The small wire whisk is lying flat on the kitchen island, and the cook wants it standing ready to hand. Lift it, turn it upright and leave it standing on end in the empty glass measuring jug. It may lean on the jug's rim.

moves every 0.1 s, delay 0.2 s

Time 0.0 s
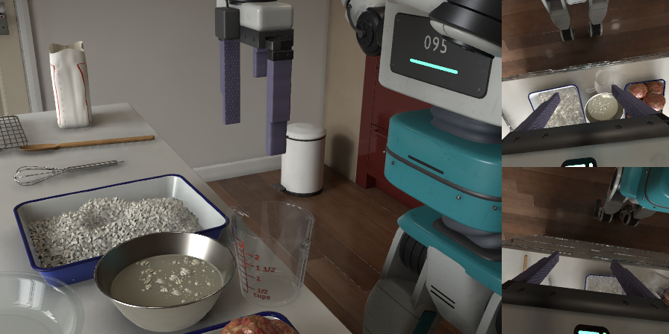C523 R500555504500600500543500410128e534491570 L504562426500600500543500409128e556512374

hold
R494501502500500501500
R485503504499500502460
R475506507497500504460
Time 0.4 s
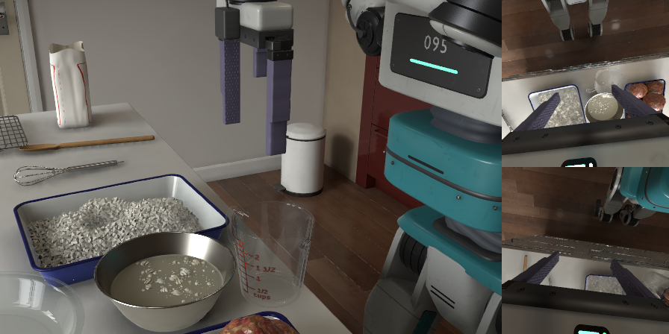C523 R499555504499600500543500410128e534492571 L504561426500600500543500409128e556512374

R465509510496499507460
R457511512496499509500
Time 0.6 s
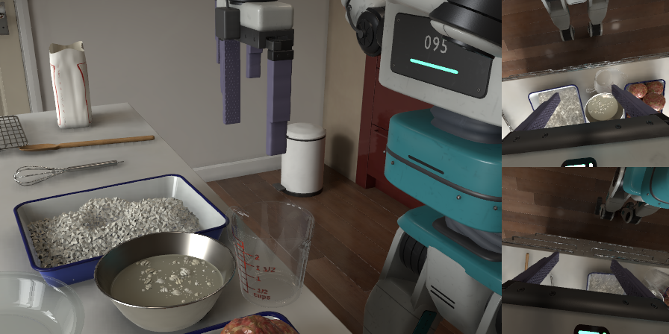C523 R494556505497600498543499410128e533494572 L504562426500600500543500410128e556512374

R451513512495499511460
R449515512494499513460
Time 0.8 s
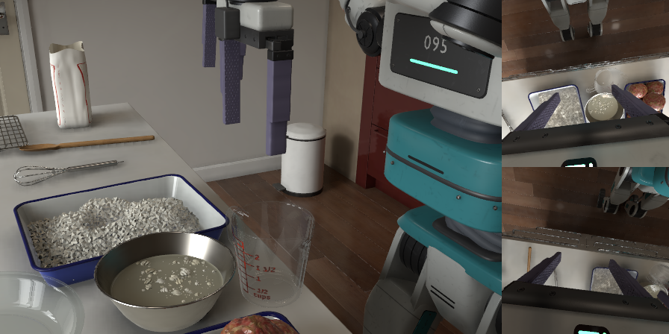C523 R484559508491599494544499410096e532498574 L504561426500600500543500410128e556512374

R448517512494499514473
R448518510493499515500
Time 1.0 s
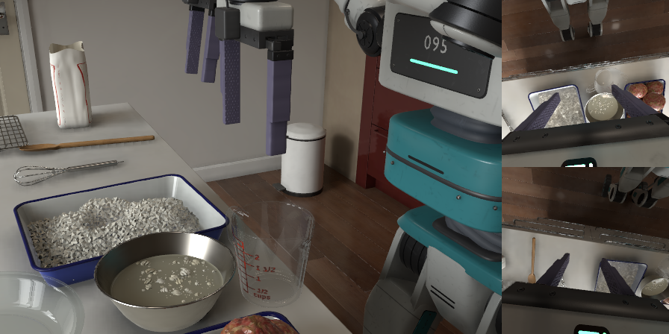C523 R473562510482598489544499410057e530504577 L504562426500600500543500410128e556512374

R449520509493499516500
R452521507492499517500
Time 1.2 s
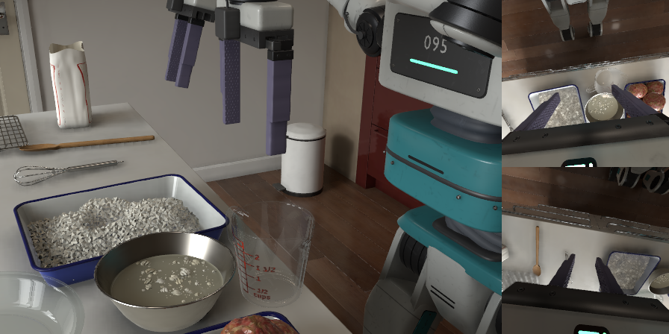C523 R461566513472595484545498411051e529510580 L504561426500600500543500409128e556512374

R455522505492499517500
R459524502492498518500
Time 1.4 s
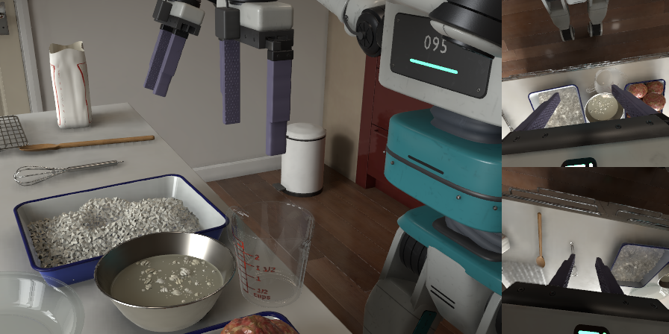C523 R451571514461589478546499411051e529518583 L504562426500600500543500409128e556512374

R463526500492498518500
R468526497492499516500
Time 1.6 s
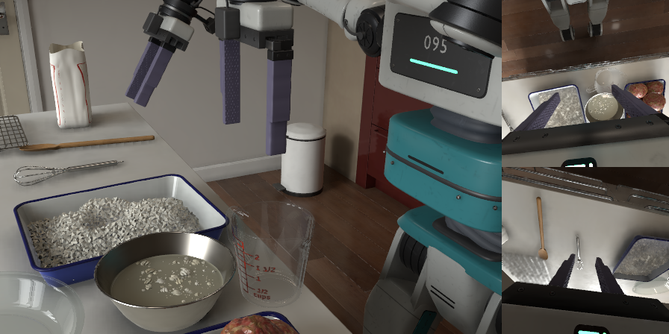C523 R441577515450582472548499412051e529528585 L504561426500600500543500409128e556512374

R473525495492499515500
R480522495494499513500
